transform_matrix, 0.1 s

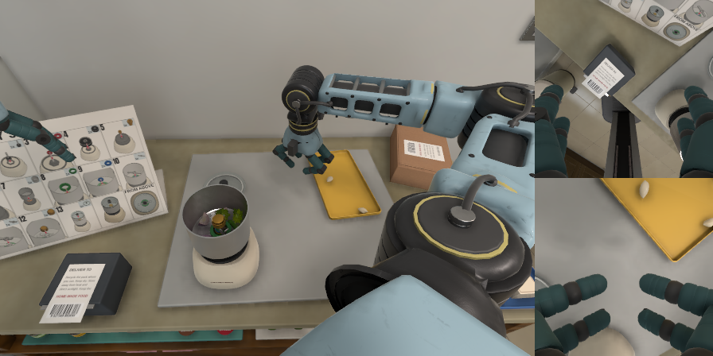R 368 -461 155, 0 -14 -99, -99 -15 2, 25, tips 19 -21 108, 19 20 108, -19 20 108, -19 -20 108. L 577 0 332, 0 0 -100, 0 -100 0, 112, tips 19 66 131, 19 -66 131, -19 -66 131, -19 66 131. Base. Head -46 46. Camera 109 -61 608, 48 -50 -72, -72 -69 0
right matrix: 0.154 -0.988 -0.001 0.368 -0.978 -0.152 -0.141 -0.461 0.139 0.023 -0.990 0.155; gripper: 0.025; thumb: 0.019 -0.021 0.108; index: 0.019 0.020 0.108; middle: -0.019 0.020 0.108; ring: -0.019 -0.020 0.108
left matrix: 1.000 0.000 -0.002 0.577 0.000 -1.000 0.002 0.000 -0.002 -0.002 -1.000 0.332; gripper: 0.112; thumb: 0.019 0.066 0.131; index: 0.019 -0.066 0.131; middle: -0.019 -0.066 0.131; ring: -0.019 0.066 0.131
base: 0.000 0.000 0.000
head: -0.810 0.807

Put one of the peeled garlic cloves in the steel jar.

right matrix: 0.103 -0.995 0.000 0.361 -0.977 -0.101 -0.189 -0.521 0.188 0.019 -0.982 0.124; gripper: 0.023; thumb: 0.019 -0.020 0.108; index: 0.019 0.018 0.107; middle: -0.019 0.018 0.107; ring: -0.019 -0.018 0.107
left matrix: 1.000 0.000 -0.003 0.577 0.000 -1.000 0.002 0.000 -0.003 -0.002 -1.000 0.332
